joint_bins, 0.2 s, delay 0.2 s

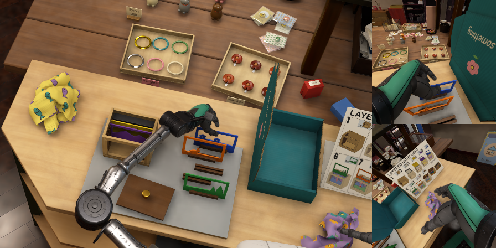R joints 10 115 66 131 -71 84 -43, 418 -142 299, 42 63 -65, 62 -73 -31, 96, tips 15 -12 123, 21 106 124, 4 106 125, -13 107 122, -28 104 102. L joints -12 104 37 99 106 -43 47, 627 341 128, 19 -57 -80, -95 -31 -1, 9, tips 15 -30 125, 15 -63 125, 6 -43 74, -10 -40 66, -21 -39 60. Torso joints 107. Base. Camera -384 110 1694, 52 17 -84, 43 -90 9

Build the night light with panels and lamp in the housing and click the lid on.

128 128 128 128 128 128 128 255 128 128 128 128 128 128 128 128 128 128 128 128 128 128 128 128 128 128 128 128 128 128 22 128 128 128 128 128 128 128 128 128 128 128 128 128 128 128 128 128 128 128
